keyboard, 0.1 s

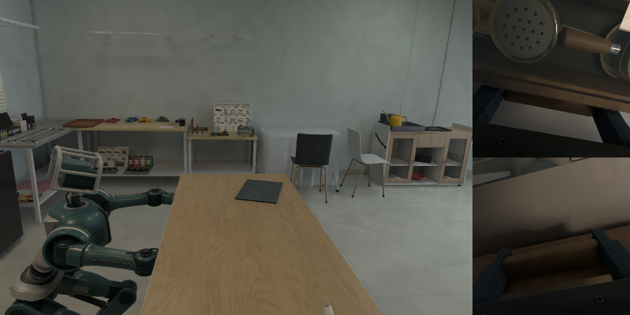R -117 942 1382, -1 100 4, -100 -1 -7, 90. L -143 939 1753, 0 100 -4, -100 0 -7, 90. Base. Camera 1577, 1 25 97, 100 -2 0

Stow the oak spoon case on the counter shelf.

R> x15 L> x15 B 9 -1 0.0
